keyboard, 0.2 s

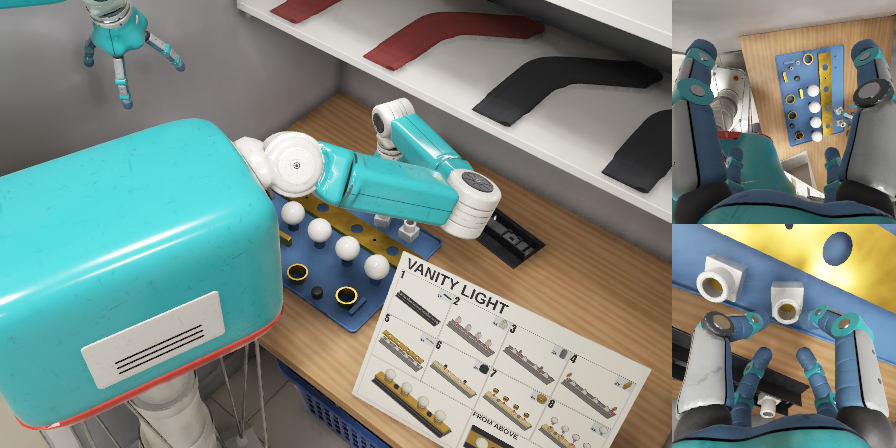R 135 1077 1083, 1 100 -1, -46 1 89, 38, tips 0 -26 123, 26 0 123, 0 26 124, -25 0 124. L -312 646 942, 0 93 37, 4 -37 93, 126, tips 0 73 123, 73 0 123, 0 -73 123, -73 0 123. Base. Camera 1157, 1 73 68, 100 -2 0

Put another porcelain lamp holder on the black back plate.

R> a3 f8 s5
